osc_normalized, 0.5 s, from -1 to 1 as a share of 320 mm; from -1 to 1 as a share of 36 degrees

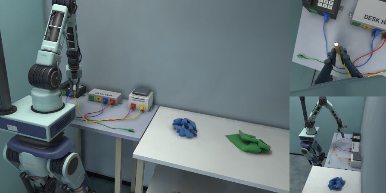R 466 124 126, 22 14 -97, 54 -84 0, 15. Base. Camera -880 -702 783, 89 24 -40, 28 -96 7

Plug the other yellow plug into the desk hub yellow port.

[0.211, -0.239, -0.168, -0.020, -0.007, -0.752, 1.00, 0.000, 0.000, 0.000]
